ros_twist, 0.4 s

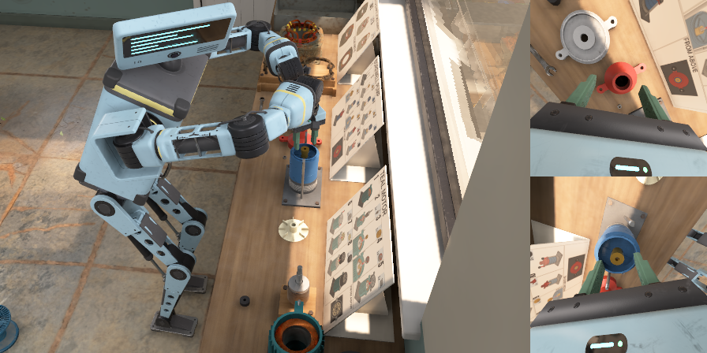R 519 11 204, 0 0 -100, -83 -56 0, 53. L 482 257 143, 17 20 -97, 76 -65 0, 76. Base. Camera 581 -1389 1360, -10 72 -68, 99 13 0

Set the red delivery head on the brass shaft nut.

right_twist: {linear: {x: -0.054, y: -0.211, z: 0.031}, angular: {x: 0.00, y: -0.01, z: 0.86}}
right_gripper: {position: 0.053}
left_twist: {linear: {x: 0.014, y: -0.022, z: -0.042}, angular: {x: -0.02, y: 0.02, z: 0.37}}
left_gripper: {position: 0.076}
cmd_vel: {linear: {x: 0.000, y: 0.000}, angular: {z: 0.000}}
